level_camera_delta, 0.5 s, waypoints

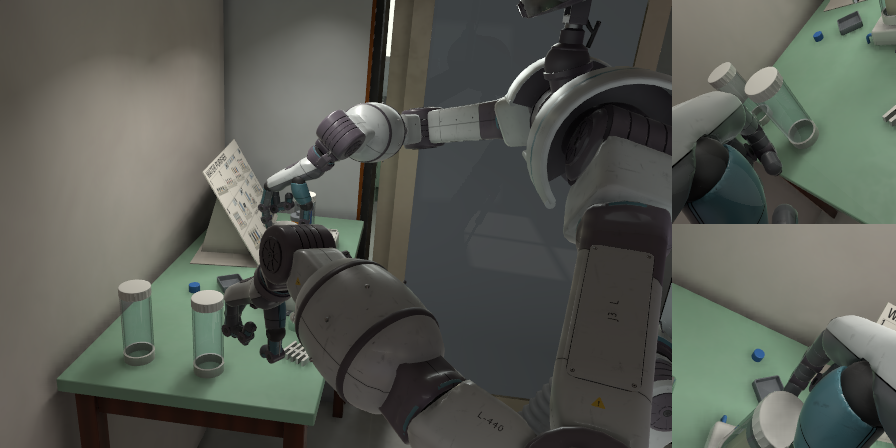R -93 461 1228, 0 100 -1, -95 0 32, 36, tips 21 19 153, 21 96 155, 9 56 79. L -106 530 808, 0 100 0, 74 0 -67, 18, tips 24 -31 133, 25 -86 136, 9 -54 93. Base. Camera 663, 2 34 94, 100 -6 0

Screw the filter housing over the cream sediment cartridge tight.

R499499501498399501504t500497500i500502500m500499502 L501499501500500500501t500500500i500501499m500500500 B500500500
